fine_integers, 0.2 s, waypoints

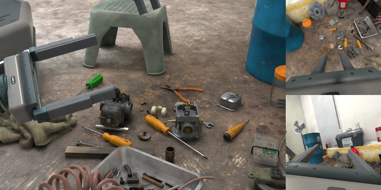R 685 -101 304, 69 70 20, 71 -61 -35, 128. L 562 304 295, 45 -5 -89, -16 -99 -2, 50. Camera 1064 -588 590, -44 75 -50, 86 51 1
68477,-10085,30436,-15499,-3309,-16203,12800,56232,30396,29507,30290,-2557,7295,5002

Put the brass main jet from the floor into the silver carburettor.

68719,-9235,29250,-15953,-2939,-16324,12800,56467,29517,28725,30400,-2834,6596,5002
